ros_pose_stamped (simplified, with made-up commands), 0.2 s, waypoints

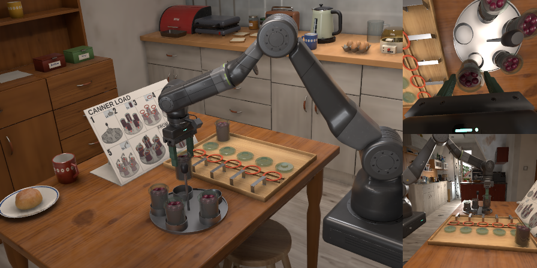R 620 217 897, 0 0 -100, 0 100 0, 65. Base. Camera -292 1112 1536, 62 -68 -40, -76 -65 -8
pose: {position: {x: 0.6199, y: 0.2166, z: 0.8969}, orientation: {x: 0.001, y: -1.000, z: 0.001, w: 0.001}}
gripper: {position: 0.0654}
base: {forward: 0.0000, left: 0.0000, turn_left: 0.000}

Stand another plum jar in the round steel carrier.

pose: {position: {x: 0.6168, y: 0.2372, z: 0.8815}, orientation: {x: 0.002, y: -1.000, z: -0.001, w: 0.002}}
gripper: {position: 0.0555}
base: {forward: -0.0001, left: -0.0001, turn_left: 0.000}
